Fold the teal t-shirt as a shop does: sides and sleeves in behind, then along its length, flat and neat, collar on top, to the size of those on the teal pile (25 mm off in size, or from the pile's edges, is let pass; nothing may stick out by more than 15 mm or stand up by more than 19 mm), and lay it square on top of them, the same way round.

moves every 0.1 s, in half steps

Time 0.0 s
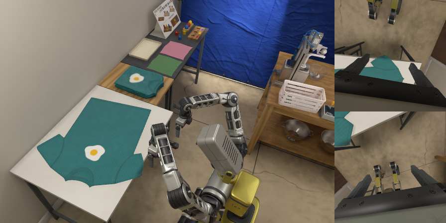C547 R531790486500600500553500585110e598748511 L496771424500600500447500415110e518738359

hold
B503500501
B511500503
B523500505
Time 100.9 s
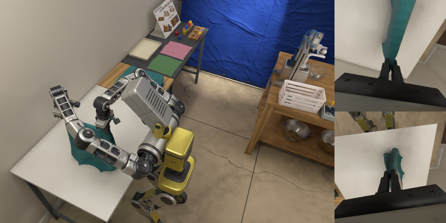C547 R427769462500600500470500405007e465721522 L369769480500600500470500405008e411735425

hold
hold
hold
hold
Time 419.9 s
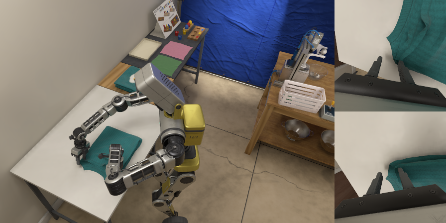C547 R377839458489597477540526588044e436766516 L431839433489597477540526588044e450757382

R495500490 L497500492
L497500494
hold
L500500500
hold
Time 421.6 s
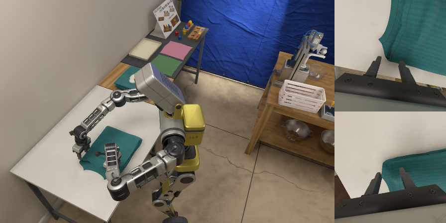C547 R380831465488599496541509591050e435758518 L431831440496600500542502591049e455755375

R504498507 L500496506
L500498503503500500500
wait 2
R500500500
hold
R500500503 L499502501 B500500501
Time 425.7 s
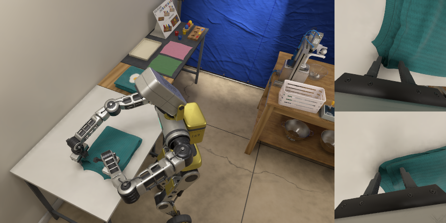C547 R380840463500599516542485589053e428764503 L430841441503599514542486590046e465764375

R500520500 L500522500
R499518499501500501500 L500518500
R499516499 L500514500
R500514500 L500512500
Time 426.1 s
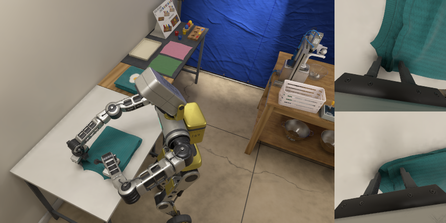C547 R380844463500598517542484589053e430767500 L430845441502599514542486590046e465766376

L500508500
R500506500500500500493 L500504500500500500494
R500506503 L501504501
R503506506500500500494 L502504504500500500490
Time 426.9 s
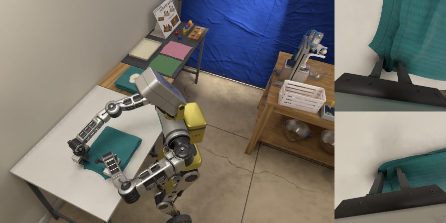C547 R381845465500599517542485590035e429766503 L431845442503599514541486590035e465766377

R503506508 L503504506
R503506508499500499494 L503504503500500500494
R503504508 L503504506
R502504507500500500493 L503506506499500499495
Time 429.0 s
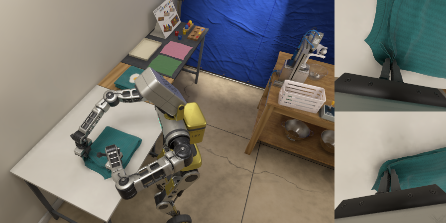C547 R383838470496600509542493591006e425758520 L433838447500600507542494591005e462762380

R502474504492500503500 L500474506493500504500
R500478506493500502500 L502478504493500504500
R502484504494500503500 L502482504494500503500
R501490501496500502500 L501488501
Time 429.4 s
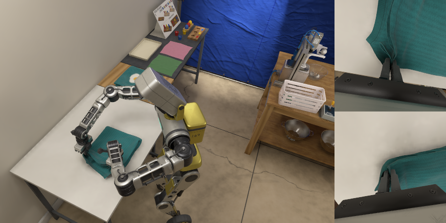C547 R383833471494600504542499591006e424755526 L433833447497600502542500591005e460758382

hold
hold
hold
hold
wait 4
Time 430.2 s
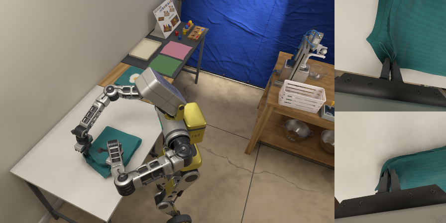C547 R383833471494600503542500591006e424755526 L433833447497600502542500591005e460758382

R501492501 L502492504
R503482506 L502484507
R503476508 L503476508
R503476511 L505476510
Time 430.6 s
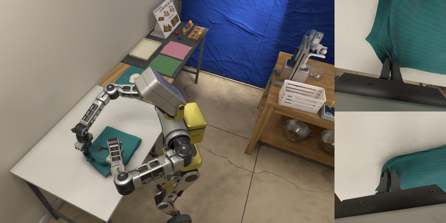C547 R384829472494600503542500591006e424753528 L434829449497600502542500591005e460757382

R505474510 L506474511
R505472510 L506472511
R505470513 L506470511e495474509
R505468513 L505470513e495474509
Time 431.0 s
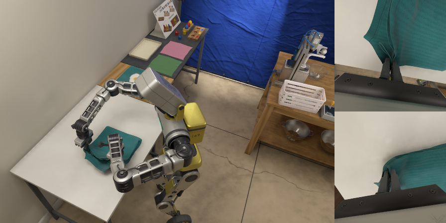C547 R385823474494600503542500591006e425750532 L435823451496600502542500591005e459753383

R506468514 L506468514e495482509
R506466514 L506466514
R508464515 L508464515
R509462517 L509462517
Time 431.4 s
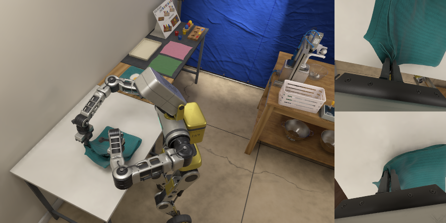C547 R386816477494600503542500591006e425746536 L436816454497600502542500591005e458749385

R509462517 L508462518
R509462520 L508462518499500499500
R509460520 L509460520
R509458522 L511458521
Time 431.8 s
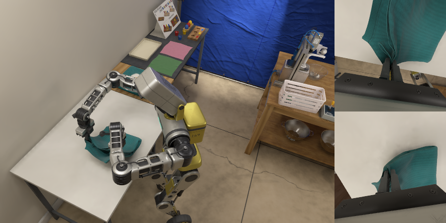C547 R388807481494600503542500591006e427741541 L438807459497600501542500591005e457745388

R511458524 L509458522
R511458524e512474525 L511458524
R511458524 L512460525
R512458522 L512458525
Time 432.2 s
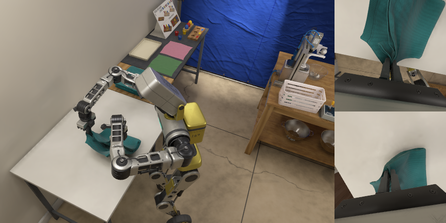C547 R391798487494600503542500591006e429736547 L441799464497600501542500591005e456740392

R512460525 L512458525
R512460528 L512460528
R514460529 L514462529
R514462529 L514462529
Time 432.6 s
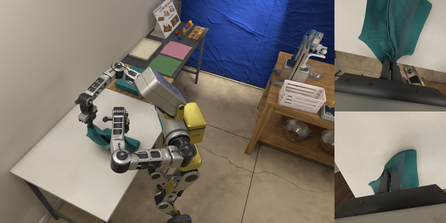C547 R393790492494600503542500591006e432733553 L443790470497600501542500591005e456736397

R515464531 L514462529
R514462532 L514464532
R514462532 L514464532
R514462529 L515464531
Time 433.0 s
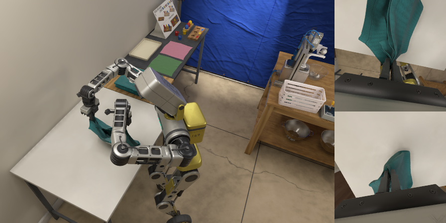C547 R396782499494600503542500591006e436731559 L446782476497600501542500591005e455731403

R514464526 L514462529
R512464528 L514462526
R512464528 L514464526
R512464528e520484519 L512464528
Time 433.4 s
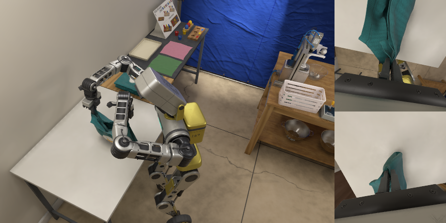C547 R399774505494600503542500591006e440729564 L449774482497600501542500591005e456727409

R512464525 L512464525
R511464521 L509466520
R508466515 L508466515
R505466510 L506466511
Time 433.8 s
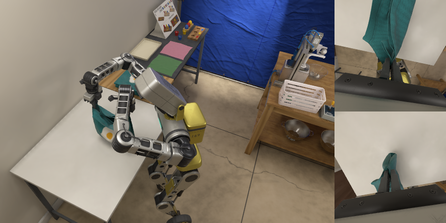C547 R401767509494600503542500591006e443726567 L451767486497600501542500591005e457723414

R503466508 L503466508
R503466506 L502466507
R503468506 L503468506
R503470506 L503470506
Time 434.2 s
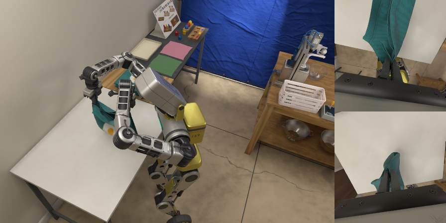C547 R402760511494600503542500591006e444724567 L452760488497600501542500591005e459719416

R502470504 L502472504e511476502
R501472501 L501472501e514472502
R501474501 L500474500e513474501
R500478500 L500478500e513478501
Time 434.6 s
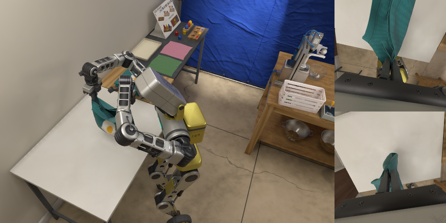C547 R402754511494600503542500591006e444722566 L452754488497600501542500591005e461714417

R500486500 L500486500
L500494500
hold
hold
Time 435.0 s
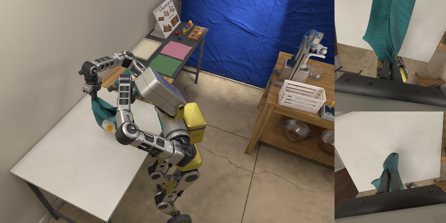C547 R402753511494600503542500591006e444721566 L452753488497600501542500591005e462712417

hold
hold
hold
hold
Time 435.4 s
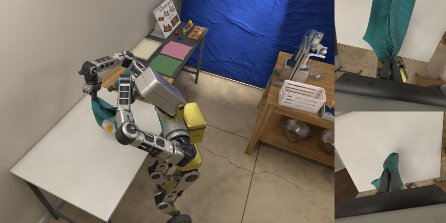C547 R402753511494600503542500591006e444721566 L452753488497600501542500591005e462712417

hold
hold
hold
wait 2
R503496497499504501500 L500496489500504500500
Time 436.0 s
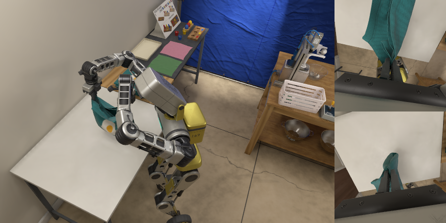C547 R402753511494600503542500591006e444721566 L452753488497600501542500591005e462713417

R505492491499508501500 L499494477499508501500
R509490487499510501500 L498492468499512501500
R511490486499512501500 L497490465499512501500
R511490486499514501500 L497488462497514500500e510488466
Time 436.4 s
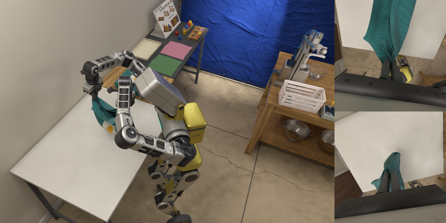C547 R404751508493600502550502587006e445720565 L451751481496600501550501587005e462713412

R511488483497516500500 L499488458496516502500e517480464
R515486481496516502500 L497488453496516502500e514486461
R516486480497518503500 L496486452497518503500e510494460
R516486480497518503500 L494484451497518503500e516490457
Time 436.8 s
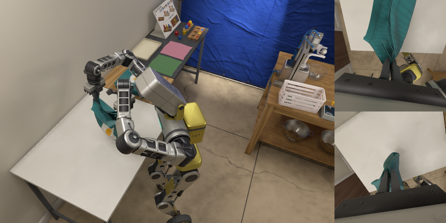C547 R407748504492600501560504580006e445718563 L451748471494600499560504580005e465710404

R516486477496520502500 L494486448496520502500e521486457
R518484475496520502500 L494484445496520502500e520490456
R520484475497520503500 L494484445497520503500e523490455
R522484474497522503500 L491484445497522503500e528488455
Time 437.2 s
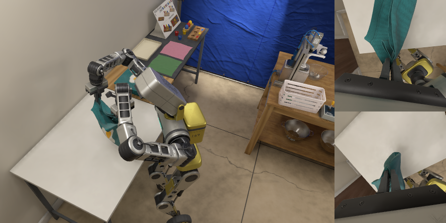C547 R411745499490599500571507570006e445715561 L449745460492600498571507570005e470707394

R523484472497522503500 L491484445497522503500e526492458
R522484471497522503500 L491482445497522503500e526494458
R522484471497522503500 L491484445497522503500e528492461
R525484471497522503500 L490484447497520503500e527496462
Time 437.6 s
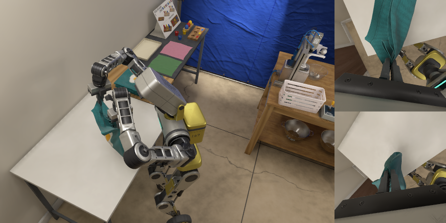C547 R416742493487599500582510557006e446711558 L447742448490599497582510557005e476706385

R525484471497520503500 L490484449496520504500e527496465
R523484472497520503500 L489484451496520504500e530494468
R522484471499520504500 L490484452497520503500e526498469
R522486471499518504500 L490486455497520503500e526500472
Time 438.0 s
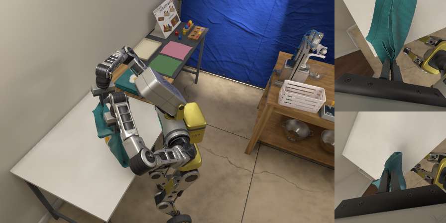C547 R421739487485599501589513544006e447707554 L445738438487599497589513544005e481705378

R522486471497518503500 L490486458497518503500e527496474
R520488475497518503500 L489486462499516504500e523500478
R519488477499516501500 L489488465500516503500e515506478
R518490478499514501500 L490490466499514501500
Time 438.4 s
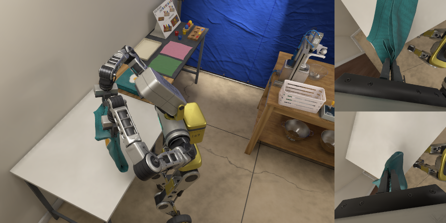C547 R425736482483599501593515533006e448703549 L443736430484599498593515532005e486706373

R515490478500514503500 L492490471499512501500
R515492481500512503500 L494490475497512503500
R512492484499510501500 L495492479500510503500e514500488
R508494491 L495496487500506503500e512496493
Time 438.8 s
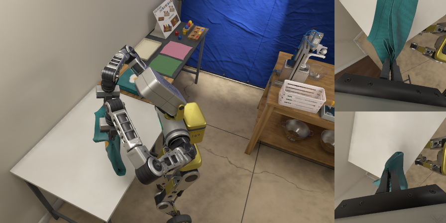C547 R428734478482598502595517525006e449700545 L441734424482598499595517525005e488707369

R503498497 L498498496
hold
hold
hold
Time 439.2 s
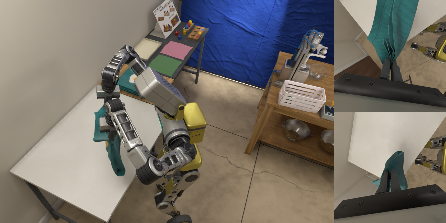C547 R428734478482598502595517525006e449699545 L441734424482598499595518524005e489707369

R500506500e504504498 L500508500e499508501
R500522500e504520498 L501522501e499524501
R500538500e501536499 L500538500e500538500
R500548500e499544501 L500548500e500544500
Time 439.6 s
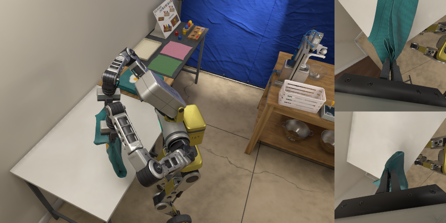C547 R428740478482598502595517525006e449703545 L441740424482598499595518524005e489711369

R500552500e499544501 L500552500e500546497
R500548500e499544501 L500548500e499544499
R500534500e501540499 L500534500e500538503
R500516500e504526496 L500518500e502526504
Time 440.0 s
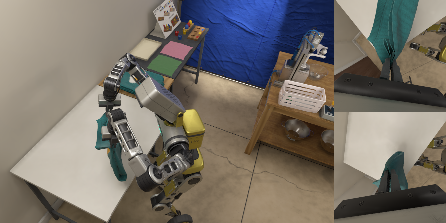C547 R428749478482598502595517525006e449713545 L441749424482598499595518525005e489720369

Re503510497
hold
hold
hold
hold
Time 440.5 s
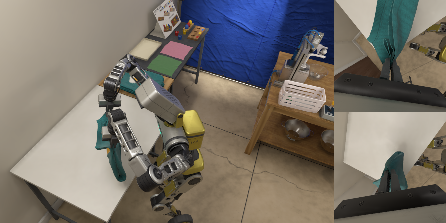C547 R428749477482598502595517525006e450714545 L441749424482598499595518525005e489722369

hold
hold
hold
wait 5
B500500499
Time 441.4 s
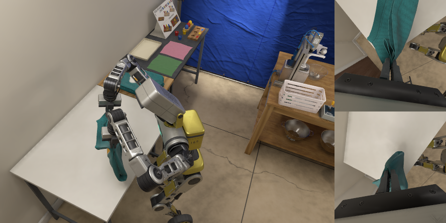C547 R428749478482598502595517525006e450714545 L441749424482598499595518525005e489722369

B499500496
B499500492
B498500486
B497500481
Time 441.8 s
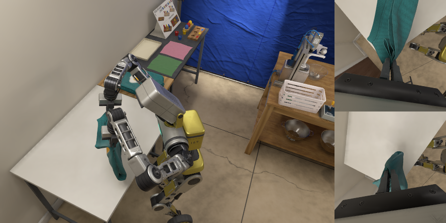C547 R428749480482598503596517523006e452714547 L441749426482598499596518522005e487722370

B496500476
R501500501 B495500471
B494500465
B494500460
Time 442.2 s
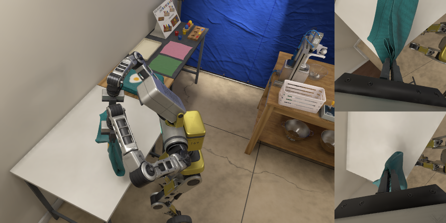C547 R431749488482598504597517515006e460714553 L439749434482598501597518514005e480722374

B493501456
B493501452
R501498501 L500498500 B492500448
B491500444
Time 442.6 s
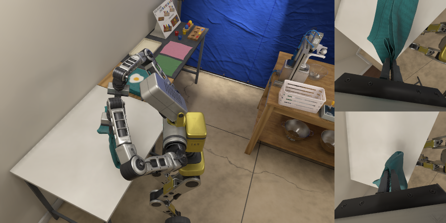C547 R438749502483598507599517501006e475714562 L437749447482598503598518500005e470722382

L500500503 B490500439
B490501435
B489501432
B489501429
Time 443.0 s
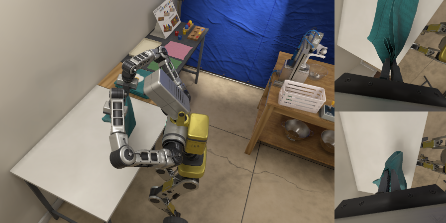C547 R449749519484598510597517482006e497714571 L438749465483598507597518482005e458722395

B488501426
L501498501 B488501423
R500500500 B487501421
B487501419
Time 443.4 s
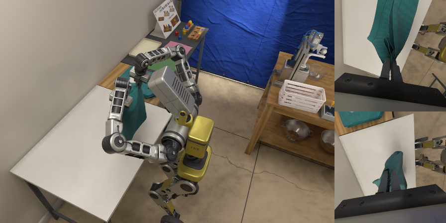C547 R466749535487598513590517461006e525714575 L444749485485598510590518460005e447721412

B487501417
R500500500501502499500 B487501415
R500500500 B487501413
L500500500 B486501412
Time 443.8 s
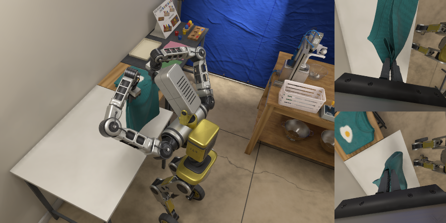C547 R489749549491598516577517439006e556714572 L455749506488598514577518439005e440721435

L500500500500502500500 B486501412
R501498499501500501500 B486501412
B486501412
B486501412
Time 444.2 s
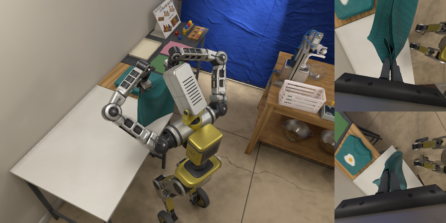C547 R516749556495598518559518421006e587714561 L472749523492598516558518421005e439722459

B486501412
B486501413
B487501414
B487501416
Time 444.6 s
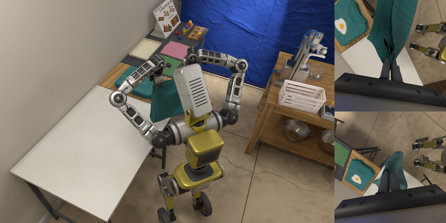C547 R543749556500598519536518409006e613714543 L492749536497598518536518408005e444722482

B487501418
B487501420
B488501422
B488501425
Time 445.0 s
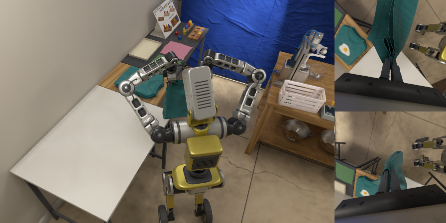C547 R568749550505598518514518403006e632714521 L514749542501598518513518402005e454722501

B489501428
B489501431
R500500500500500500490 B490501434
B490500438
